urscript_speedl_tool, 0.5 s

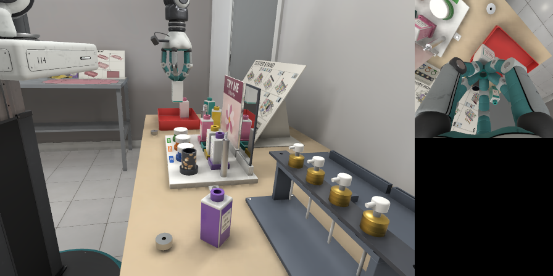R -106 93 931, 1 100 -1, 7 1 100, 15, tips 0 -17 147, 16 -5 145, 9 11 146, -9 12 147, -15 -5 146. Base. Camera 299, 1 33 94, 100 -3 0

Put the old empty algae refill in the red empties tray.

speedl(in_tool([0.114, 0.237, 0.079, 0.00, 0.00, 0.00]), a=5)
rq_move(254)
set_thumb([0.000, 0.000, 0.000])
set_index([0.000, 0.000, 0.000])
set_middle([0.000, 0.000, 0.000])
set_ring([0.000, 0.000, 0.000])
set_little([0.000, 0.000, 0.000])
set_base([0.000, 0.000, 0.000])
